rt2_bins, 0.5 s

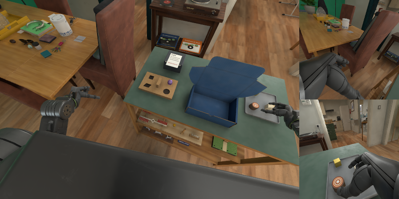R 508 -525 68, 52 52 -68, 70 -71 0, 37, tips 13 5 105, 13 73 106, 5 36 62, -8 34 55, -18 33 50. L 385 357 118, 56 -47 -68, -51 -84 16, 81, tips 13 10 103, 18 -89 104, 3 -89 105, -11 -90 102, -24 -88 86. Base. Camera 116 12 630, 49 10 -87, 20 -98 0

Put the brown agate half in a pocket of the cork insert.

0 143 145 102 127 128 128 138 128 128 128 128 128 128 128 128 128 128 128 128 128 128 128 128 128 128 128 128 128 0 128 128 128 128 128 128 128 128 128 128 128 128 128 128 128 128 128 128
